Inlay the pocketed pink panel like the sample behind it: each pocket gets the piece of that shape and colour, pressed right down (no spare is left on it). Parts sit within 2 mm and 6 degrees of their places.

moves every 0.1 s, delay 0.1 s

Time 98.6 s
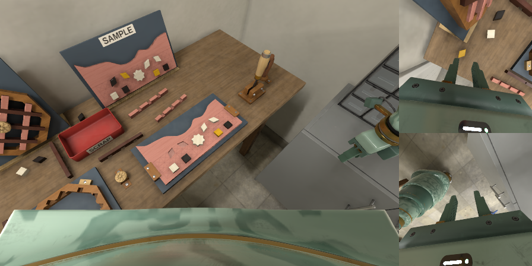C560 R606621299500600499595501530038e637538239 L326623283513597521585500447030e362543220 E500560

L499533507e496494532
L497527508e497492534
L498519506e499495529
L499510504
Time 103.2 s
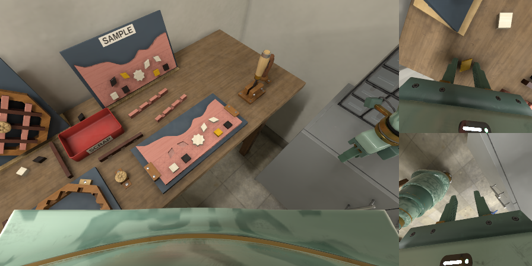C560 R606621299500600499595501530038e637538239 L328645280513597522585500448035e360541236 E500560

L499499500486500509500
L499499499486500509500
L499499499491500507500
L499499500496500503500
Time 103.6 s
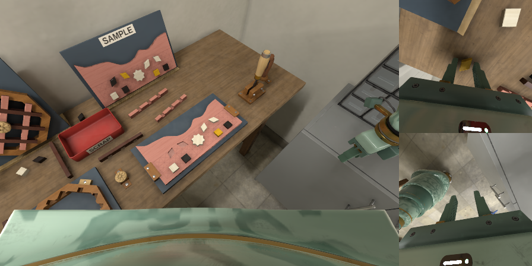C560 R606621299500600499595501530038e637538239 L328645279503600503585499448035e360540237 E500560

hold
hold
L500500500500500500465
hold
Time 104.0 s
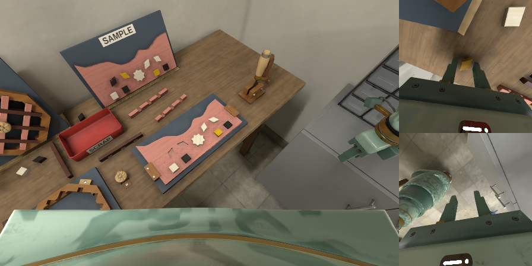C560 R606621299500600499595501530038e637538239 L327644280500600500585500448035e360541238 E500560

hold
hold
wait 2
L500486499
L503472498500501500500
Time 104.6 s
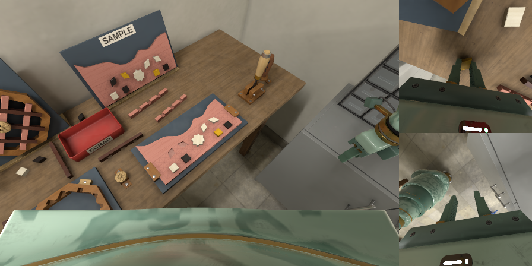C560 R606621299500600499595501530038e637538239 L327644280500600500585500448020e360541238 E500560

L516465494500503500500
L531467489500504500500
L543477484500505500500
L550488481500505499500
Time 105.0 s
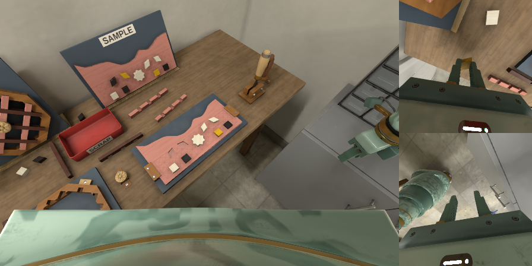C560 R606621299500600499595501530038e637538239 L334632277499600500584500445020e360534226 E500560

L553496480500505499500
L553499480500505499500
L555501482500505499500
L556501485500504499500e503494491
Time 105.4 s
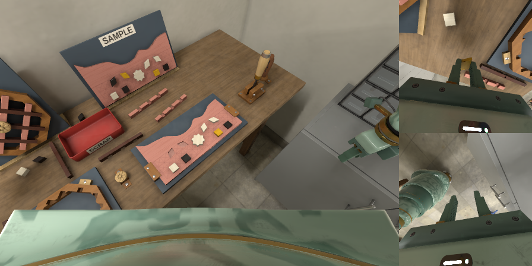C560 R606621299500600499595501530038e637538239 L354629270499600500579501439020e363528214 E500560

L556500491500505499500e501500497
L556499499500505499500e498504506
L556500505499505499500e495510517
L555500510499505499500
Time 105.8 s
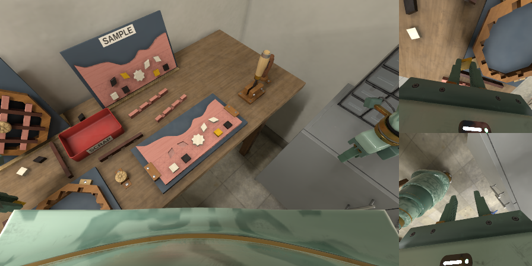C560 R606621299500600499595501530038e637538240 L377629266499600500575501434020e363527213 E500560

L554500515500505499500
L553500518500505499500
L552500521500505499500
L551499523500505500500
